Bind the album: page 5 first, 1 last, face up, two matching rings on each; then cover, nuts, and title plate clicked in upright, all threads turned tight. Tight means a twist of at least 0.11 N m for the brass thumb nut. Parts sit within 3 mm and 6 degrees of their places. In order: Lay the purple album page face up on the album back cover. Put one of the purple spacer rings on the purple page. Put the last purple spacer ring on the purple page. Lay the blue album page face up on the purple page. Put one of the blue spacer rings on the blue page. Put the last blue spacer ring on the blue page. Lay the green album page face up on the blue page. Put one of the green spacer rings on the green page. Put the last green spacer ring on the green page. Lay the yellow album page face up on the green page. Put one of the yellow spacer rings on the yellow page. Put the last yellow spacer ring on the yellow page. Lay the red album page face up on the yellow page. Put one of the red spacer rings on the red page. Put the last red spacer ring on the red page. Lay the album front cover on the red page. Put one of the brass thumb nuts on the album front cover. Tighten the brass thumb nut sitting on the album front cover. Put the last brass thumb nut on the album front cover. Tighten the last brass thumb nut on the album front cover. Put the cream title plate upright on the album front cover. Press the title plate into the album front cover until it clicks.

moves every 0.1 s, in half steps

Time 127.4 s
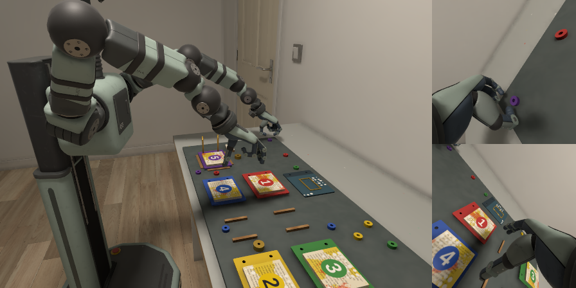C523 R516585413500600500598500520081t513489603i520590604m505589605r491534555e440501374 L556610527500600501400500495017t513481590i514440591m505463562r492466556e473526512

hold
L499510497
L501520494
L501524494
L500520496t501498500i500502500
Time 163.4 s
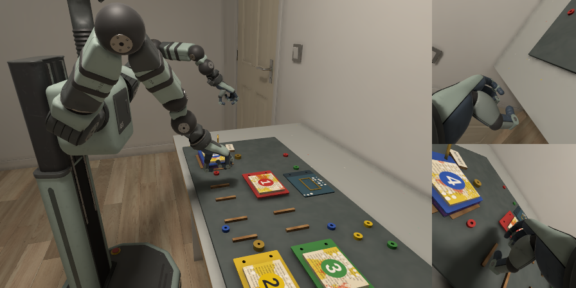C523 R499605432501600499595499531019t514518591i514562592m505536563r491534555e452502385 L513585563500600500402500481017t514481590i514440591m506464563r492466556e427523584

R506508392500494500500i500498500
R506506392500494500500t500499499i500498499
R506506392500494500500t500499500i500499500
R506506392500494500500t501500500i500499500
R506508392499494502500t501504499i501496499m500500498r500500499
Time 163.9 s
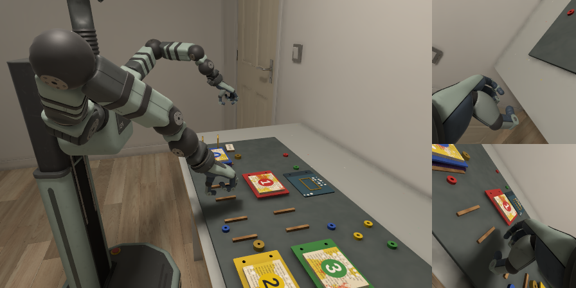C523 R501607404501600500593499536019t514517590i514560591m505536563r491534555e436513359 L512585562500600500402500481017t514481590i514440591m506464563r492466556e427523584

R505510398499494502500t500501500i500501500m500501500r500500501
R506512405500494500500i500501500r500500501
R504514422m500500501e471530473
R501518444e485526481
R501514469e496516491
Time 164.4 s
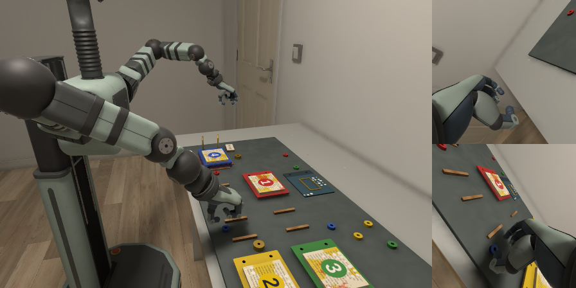C523 R502611383500600500592500539018t514518590i514560591m505537563r491534556e426521350 L512585562500600500402500481017t514481590i514440591m506464563r492466556e427523584

Re502506496
R498500499r500500499
hold
hold
hold
R500510504
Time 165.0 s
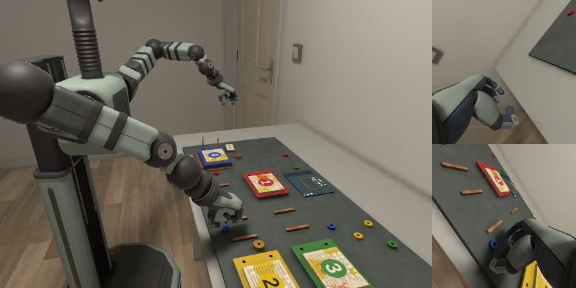C523 R503612381500600500592500539018t514518590i514560591m505537563r491534555e426522350 L512585562500600500402500481017t514481590i514440591m506464563r492466556e427523584

R500522509
R498526508
R498522504t500502500i500499500
R499514502t501505500i501495500
R499506502
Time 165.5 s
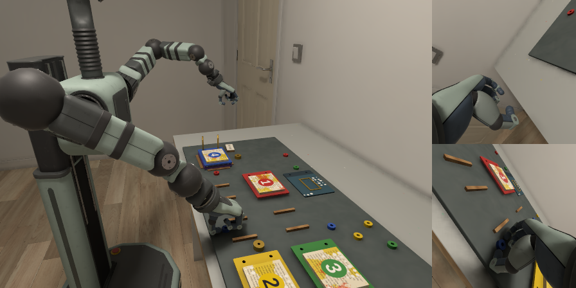C523 R503617382500600500592500539015t514520590i514558591m505537563r491534555e429525349 L513585562500600500402500481017t514481590i514440591m506464563r492466556e427523584

R497502501i500495500
Rt500502500i500496500
Rt500502500i500496500
Rt500502500i500496500
Rt500503500i500495500
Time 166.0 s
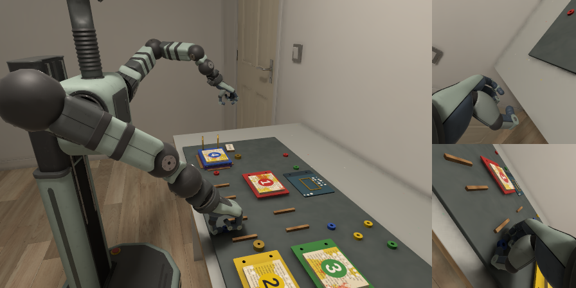C523 R503618383500600500592500539008t514524591i515552592m505536562r491534555e429525349 L512585562500600500402500481017t514481590i514440591m506464563r492466556e427523584

R498500499t500500499i500499499
Rt500503498i500497498m500500498r500500499
Rt501505497i501495497m500500497r500500497
R498496499
R498486504t501506498i501494498m500500497
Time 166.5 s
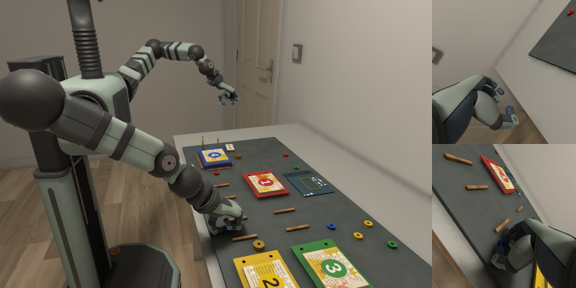C523 R503617382500600500592500539007t515525590i515552591m505536560r491534553e429525349 L513585562500600500402500481017t514481590i514440591m506464563r492466556e427523584

R498472512r500500498
R497464535m500500497r500500498
R496462562r500500498
R497468585
R497476598m500500498r500501498
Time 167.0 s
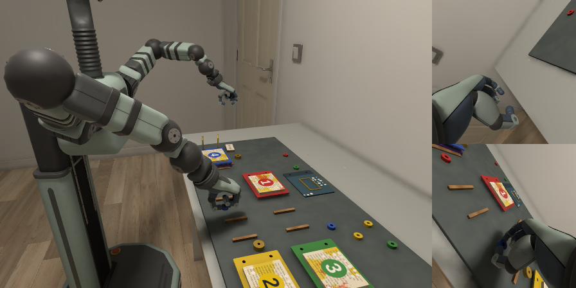C523 R503609397500600500592500539006t515525590i515551591m505537556r492534550e432518354 L512585562500600500402500481017t514481590i514440591m506464563r492466556e427523584

R497482606e556466551
R496482607
R496482607m500501498r500501498
R495482606
R495482606
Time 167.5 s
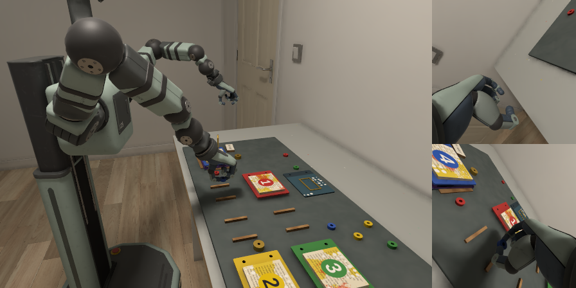C523 R502605424500600500592500539007t515525590i515551591m505537553r491536547e447508372 L513585562500600500402500481017t514481590i514440591m506464563r492466556e427523584

R495482606
R495482606
R497482606502500501500
R498482604
R498482604e516490595
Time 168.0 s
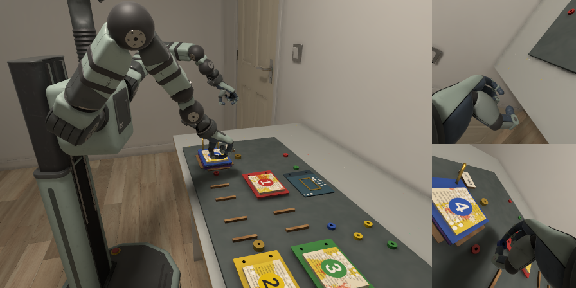C523 R502600452500600500592500539007t515525590i515551591m505538553r491536547e456500398 L513585563500600500402500481017t514481590i514440591m506464563r492466556e427523584

R496482605e511494593
R496482605e508498591
R496482603
R496482603
R495484597
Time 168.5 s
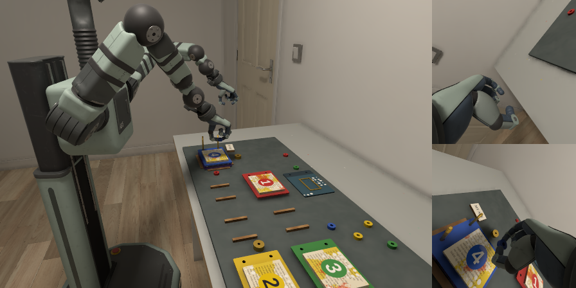C523 R502596480500600500592500539007t515525590i515551591m505538553r491536547e457499422 L513585563500600500402500481017t514481590i514440591m506464563r492466556e427523584

R495486588
R497492569
R498496549
R498500524
hold
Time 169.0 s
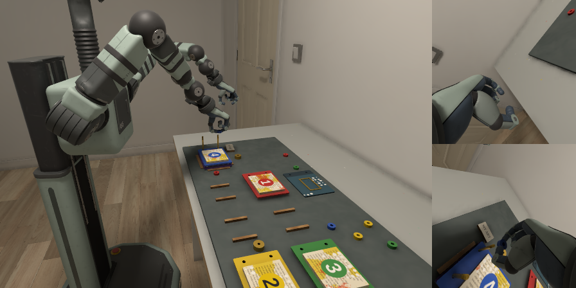C523 R501595494500600500592500539007t515525590i515551591m505538553r491536547e455502435 L513585563500600500402500481017t514481590i514440591m506464563r492466556e427523584

R498498499t499505499i501493497m500500499r500501500
hold
R496500498
R493506501
R489510503
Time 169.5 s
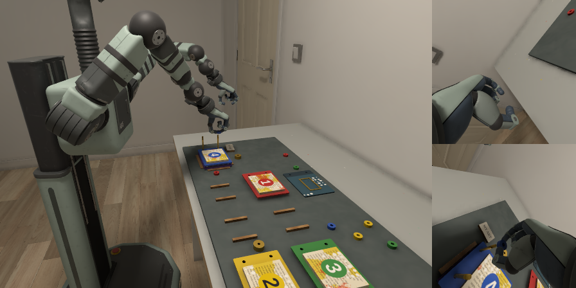C523 R501596495500600500592500539007t514525591i515551592m505538552r491537547e455502436 L513585563500600500402500481017t514481590i514440591m506464563r492466556e427523584

R491508504
R496506500
R499506497
hold
R498502499
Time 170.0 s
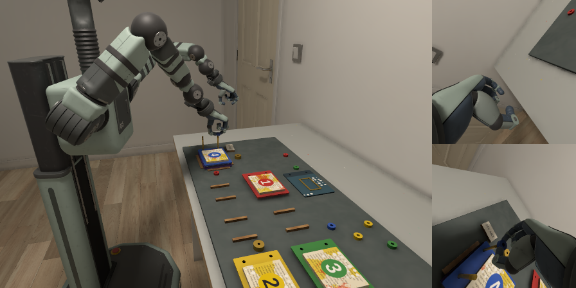C523 R500598495500600500592500539007t514525591i515551592m505538552r491537547e456503437 L513585563500600500402500481017t514481590i514440591m506464563r492466556e427523584

Rt501506498
R496502498
R496502498
hold
R499502497
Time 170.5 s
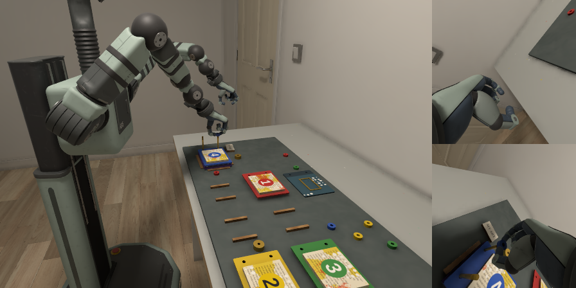C523 R500598495500600500592500539007t514525591i515551592m505538552r491537547e456503437 L513585563500600500402500481017t514481590i514440591m506464563r492466556e427523584

hold
hold
hold
R496508498
R496520498
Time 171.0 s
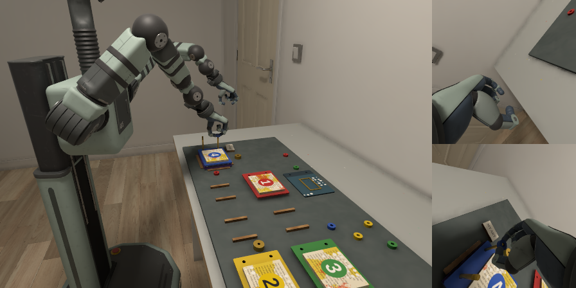C523 R500600495500600500592500539007t514525591i515551592m505538552r491537547e456504437 L512585563500600500402500481017t514481590i514440591m506464563r492466556e427523584

R498532499
R499536497e527532505
R499538497e535538499
R499534497e530534500
R498528499e521528503
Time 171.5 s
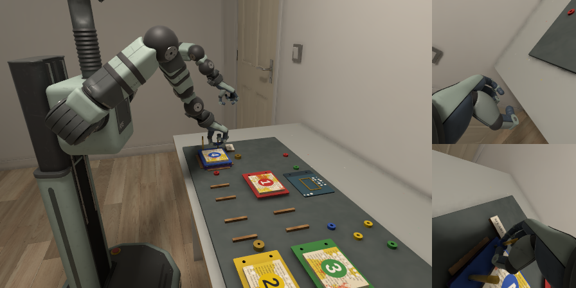C523 R500609495500600500592500539007t514525591i515550591m505538552r491537547e462510438 L513585563500600500402500481017t514481590i514440591m506464563r492466556e427523584

R498522499t501505498i501495498e515524501
R498512499t500502499i500498499e511516501
R499506497t500499500i500501500
hold
Rt500499500i500501500
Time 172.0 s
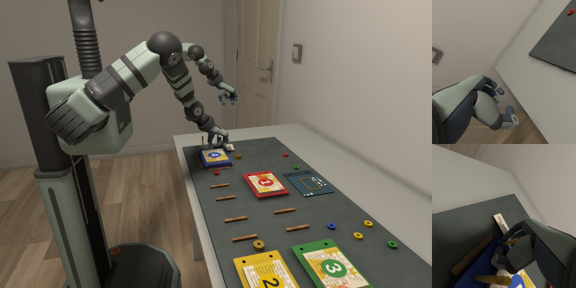C523 R500612495500600500592500539009t514524591i515552592m505538552r491537547e465514438 L513585563500600500402500481017t514481590i514440591m506464563r492466556e427523584

Rt500499500
Rt499496500i499503499
Rt499494500i499507500m500499503r500499502
Rm500499505r500498505
R496496498t500499500m500500505r500498506
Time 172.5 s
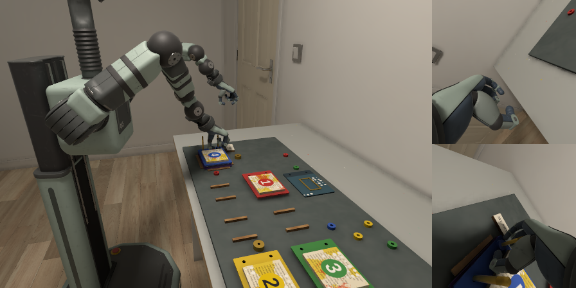C523 R500612495500600500592500539017t513518591i514558591m505536556r492535550e465514438 L513585563500600500402500481017t514481590i514440591m506464563r492466556e427523584

R497484496i500501500m500500505r500499505
R501468489t501502500m500500505r500499504
R510456469m500500504
R516448454
R515432460
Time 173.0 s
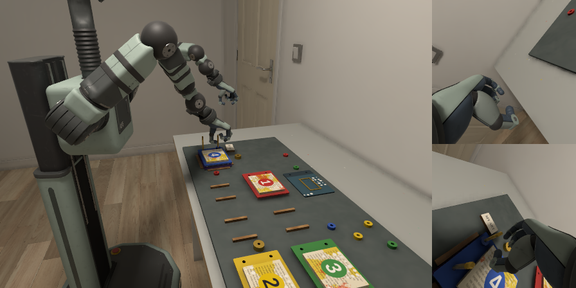C523 R503602489500600500592500539016t514520591i514559591m505537562r492534555e463508431 L513585563500600500402500481017t514481590i514440591m506464563r492466556e427523584

R507420479m500500501
R499426493
R496442498
R499468497
hold
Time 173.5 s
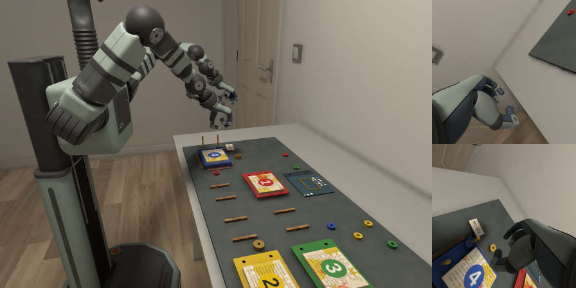C523 R503588487500600500592500539016t514520591i514559591m505537562r492534555e457500425 L512585563500600500402500481017t514481590i514440591m506464563r492466556e427523584

hold
R498500499
B500500501
B500496507
B499489519
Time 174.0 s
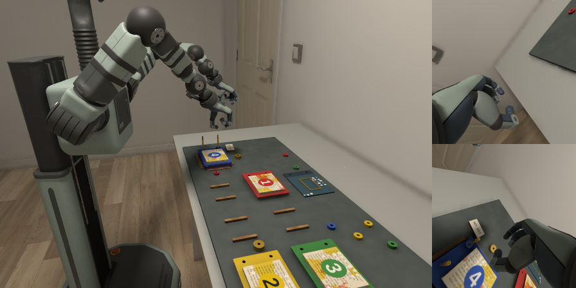C523 R503588488500600500592500540016t514520591i514559591m505537562r492534555e457500425 L511585564500600500402500479017t514481590i514440591m506464563r492466556e427523584

L497498496 B498480533
R497498494500500500500 B498472546
B498465557
B498459566
B498455572
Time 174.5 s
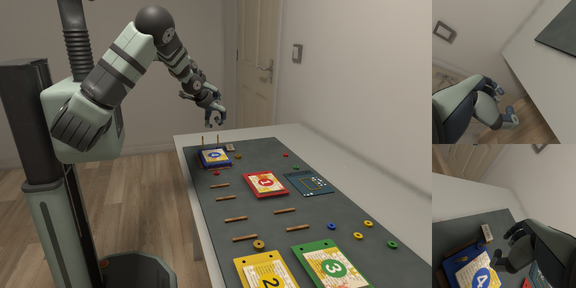C523 R498588492500600500584500555016t514520591i514559591m505537562r492534555e463500422 L493585568500600500407500463017t514481590i514440591m506464563r492466556e406523573

B499453577
B499453578
B499454577
B499456573
B498459567
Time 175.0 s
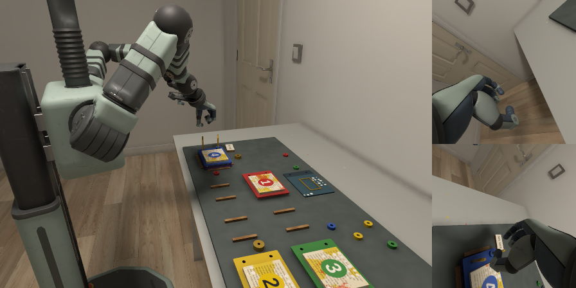C523 R487588497500600500564500577016t514520591i514559591m505537562r492534555e474500421 L461585568500600500422500437017t514481590i514440591m506464563r492466556e378523550

B498465558
R499498497 B498472547
B499479535
B499487521
hold
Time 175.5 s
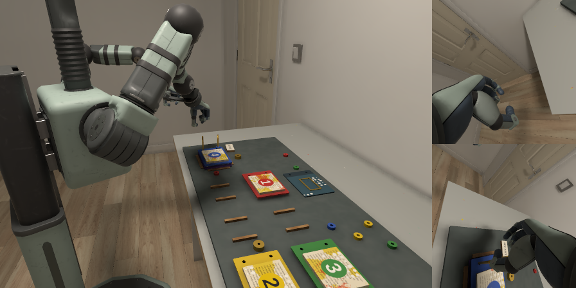C523 R482588498500600500553500585016t514520591i514559591m505537562r492534555e480500421 L446585565500600500431500427017t514481590i514440591m506464563r492466556e365523534

hold
hold
hold
hold
hold
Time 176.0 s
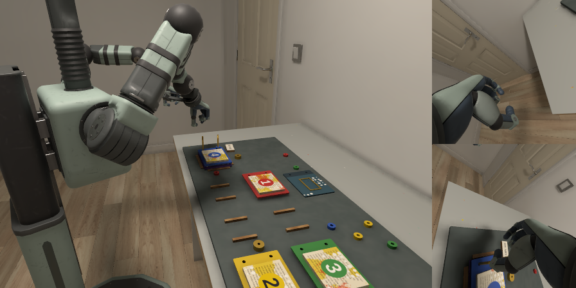C523 R482588498500600500553500585016t514520591i514559591m505537562r492534555e480500421 L446585565500600500431500428017t514481590i514440591m506464563r492466556e364523533

hold
hold
R514498478500504500500t500499500i500501500
R531496455500506500500
R548500433500510500500
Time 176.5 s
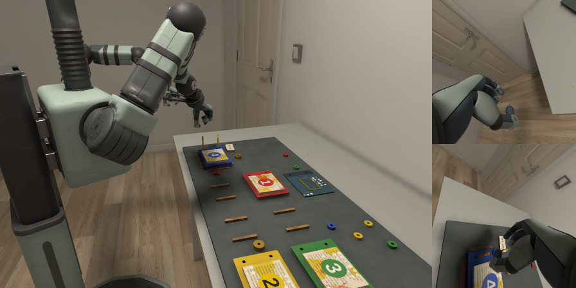C523 R485588494500600500555500584016t514519591i514560591m505537562r492534555e482499417 L446585565500600500431500428017t514481590i514440591m506464563r492466556e364523533

R557508420500512500500
R561514413500514500500
R564516412500514500500
R565516410500514500500
R565516410500514500500 L499498497
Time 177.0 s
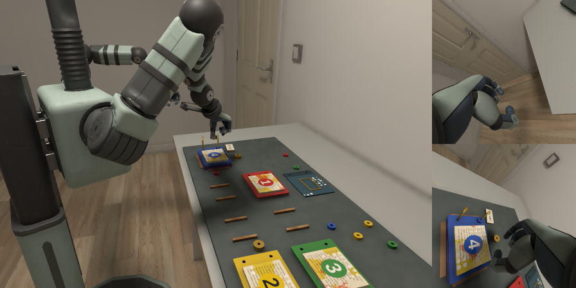C523 R503592470500600500565500576017t514519591i514560591m505537562r492534555e491498401 L446585565500600500431500428017t514481590i514440591m506464563r492466556e364523533

R565516410500514500500e539516423
R566516408500514500500e538522418
R566516408500514500500e532524415
R565516410501514498500e525526416
R564516412501514498500e522532414
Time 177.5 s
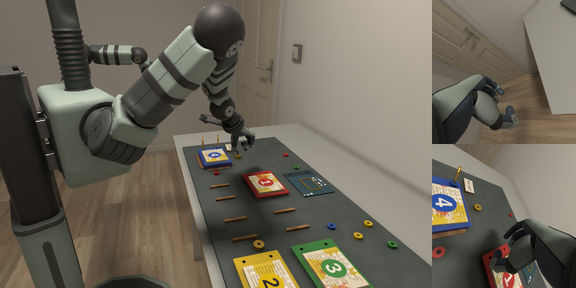C523 R520596447500600501574500567017t514519591i514560591m505537562r492534555e500503378 L447585565500600500431500428017t514481590i514440591m506464563r492466556e364523533

R564516412498514499500e516536413
R565516410498514499500e509540412
R565516410500514500500e502542412
R565514410500514500500e498544415
R565514410500514500500
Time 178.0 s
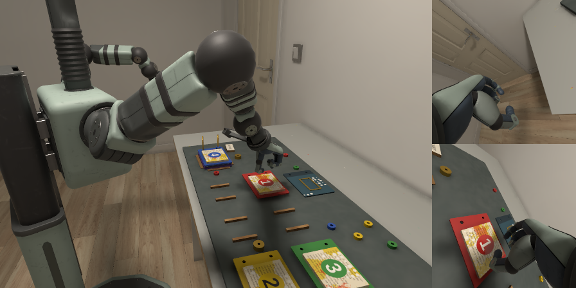C523 R537601424500600500582500557017t514519591i514560591m505537562r492534555e502514355 L447585565500600500431500428017t514481590i514440591m506464563r492466556e364523533

R565516410500514500500
R565516410500514500500
R564516412498514499500
R564516412499514497500
R564516412501514498500
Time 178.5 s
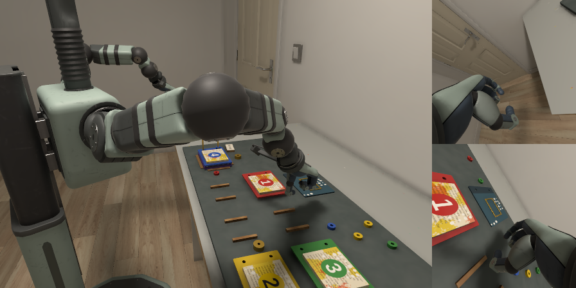C523 R554606401500600500588500547017t514519591i514560591m505537562r492534555e498526338 L447585565500600500431500428017t514481590i514440591m506464563r492466556e364523533

R564516412500514500500e488496489
R559516416498512499500e493470510
R554516425498510499500e501470519
R540520442e507484517
R526520460e512490520
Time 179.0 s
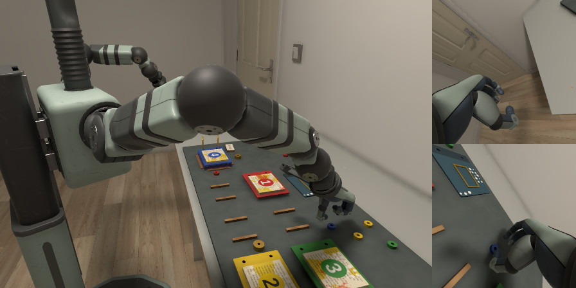C523 R568611383499600500592501540017t514519591i514560591m505537562r492534555e496524338 L447585565500600500431500428017t514481590i514440591m506464563r492466556e365523533

R511512479
R502504492
hold
R497498501
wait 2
R497498501
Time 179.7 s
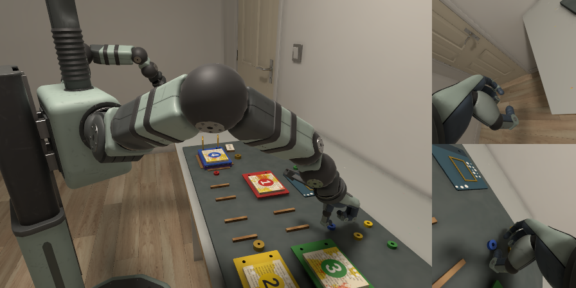C523 R569612381500600500592500540017t514519591i514560591m505537562r492534555e497523339 L447585565500600500431500428017t514481590i514440591m506464563r492466556e365523533

hold
R497498501
R497498501
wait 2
R495510504e508496511
R493522508e514496521
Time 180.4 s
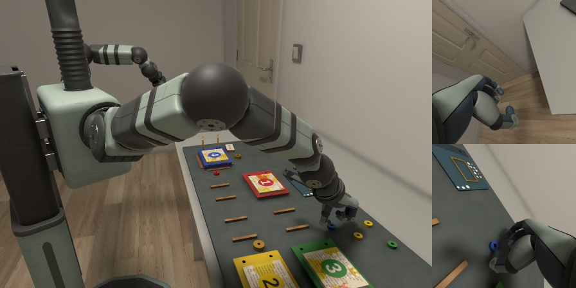C523 R568613382500600500592500540017t514519591i514560591m505537562r492534555e498523340 L447585565500600500431500428017t514481590i514440591m506464563r492466556e365523533

R494526506e514502517
R496522503t500502500i500498500
R497514501501502498500t500505500i500495500
R496508498
Ri500495500
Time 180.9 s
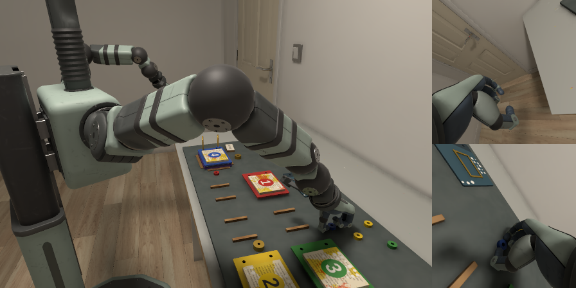C523 R568618383500600500592500539011t514523591i514556592m505537562r492534555e500524341 L447585565500600500431500428017t514481590i514440591m506464563r492466556e365523533

Ri500495500
Rt500502500i500495500
Rt500502500i500495500
R498502499t500499499i500499499
Rt500501498i500498498m500500499r500500499
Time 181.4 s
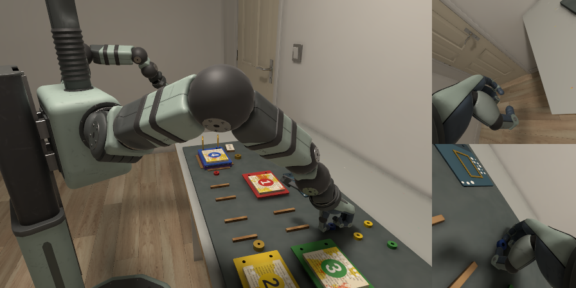C523 R568618383500600500592500539008t514524590i515552591m505537562r492534555e500524341 L447585565500600500431500428017t514481590i514440591m506464563r492466556e365523533

Rt501504498i501496498m500500497r500500498
Rt501506498i501495498r500500497
R497498501m500500497
R493488505t501506498i501494498m500500497r500500498
R487476516r500500498
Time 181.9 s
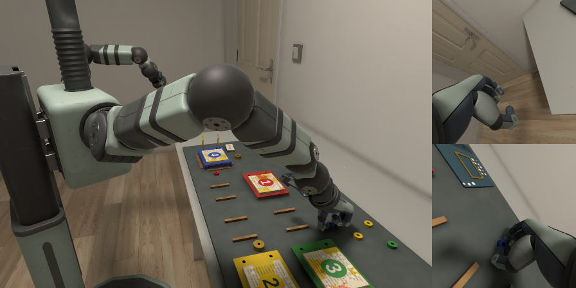C523 R567617384500600500592500539007t515525590i515551591m505537558r492534552e500524342 L447585565500600500431500428017t514481590i514440591m506464563r492466556e365523533

R474466531m500500497r500500498
R460464549
R448468567500498500500m500500498r500500498
R439476578500496500500m500500498r500501498
R434482585500496500500e508472541
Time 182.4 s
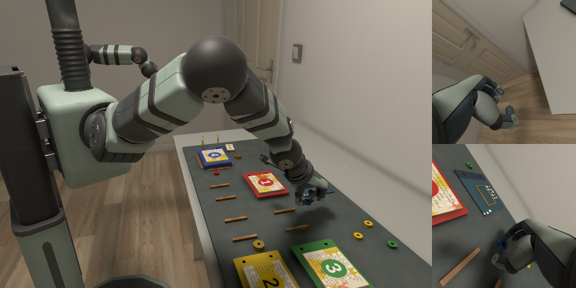C523 R555609399500600500592500540007t515525590i515551591m505537555r492534549e498515347 L447585565500600500431500428017t514481590i514440591m506464563r492466556e365523533

R434484585500496500500e510474549
R434484585500494500500m500501498r500501499
R434486585499494502500
R433484586501494503500
R433486586
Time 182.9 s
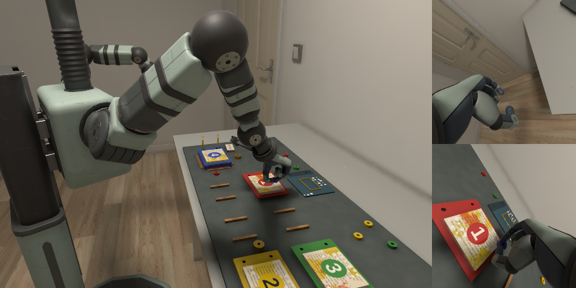C523 R538605422500600500590500545007t515525590i515551591m505538552r492535548e500507363 L447585565500600500431500428017t514481590i514440591m506464563r492466556e365523533

R434486585500496500500r500501499
R434486585500494500500
R434484585
R435484583502496501500e476478594
R435484583502494501500e469484590
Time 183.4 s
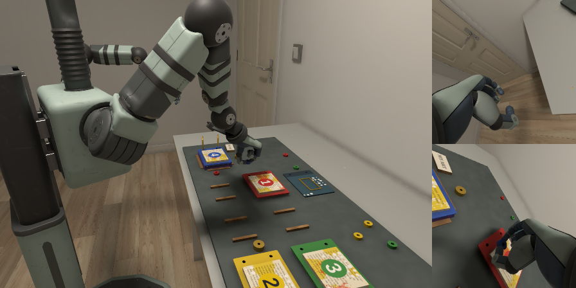C523 R521602445500600500588500548007t515525590i515551591m505538552r491536547e495499388 L446585565500600500431500428017t514481590i514440591m506464563r492466556e364523533

R435484583500494500500e464486587
R435486583500496500500
R434486585500496500500
R436484584500494500500
R436484584
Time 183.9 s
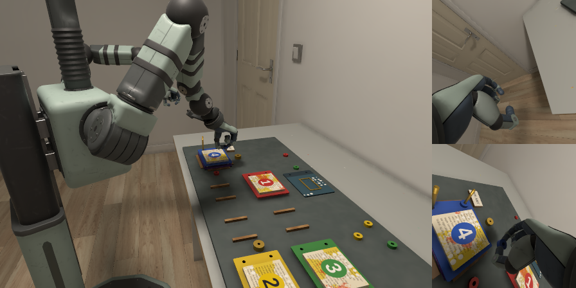C523 R506598465500600499586500552007t515525590i515551591m505538552r491536547e484496410 L446585565500600500431500428017t514481590i514440591m506464563r492466556e364523533

R435484583502496501500
R435486581502494501500
R440486577
R446490571
R456494556
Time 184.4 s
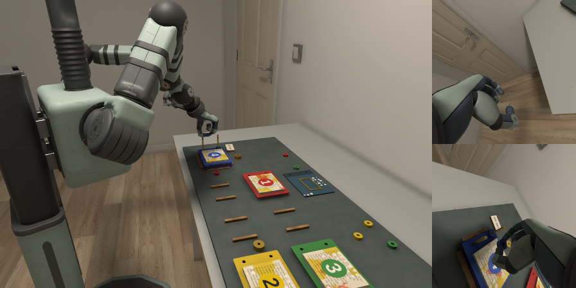C523 R490595486500600500584500554007t515525590i515551591m505538552r491536547e471497424 L446585565500600500431500428017t514481590i514440591m506464563r492466556e365523533

R468498537
R483500518
hold
hold
hold
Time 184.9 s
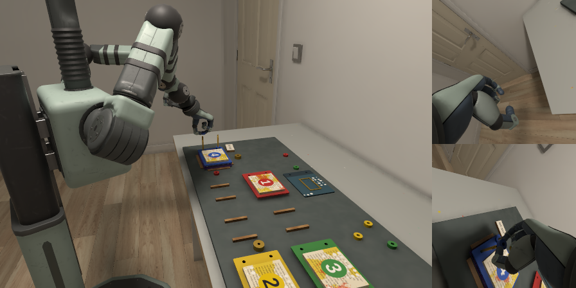C523 R486595492500600500584500554007t515525590i515551591m505538552r491536547e468499428 L447585565500600500431500428017t514481590i514440591m506464563r492466556e365523533

hold
hold
R500498496
R503498495
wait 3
R495502497
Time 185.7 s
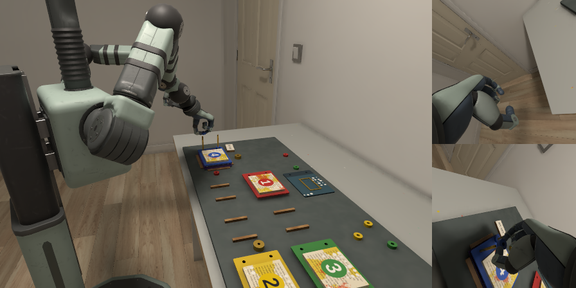C523 R487595491500600500584500555007t515525590i515551591m505538552r491536547e468499428 L446585565500600500431500428017t514481590i514440591m506464563r492466556e365523533

R490506497
R492508498
R496508498
R499506497
R500504496
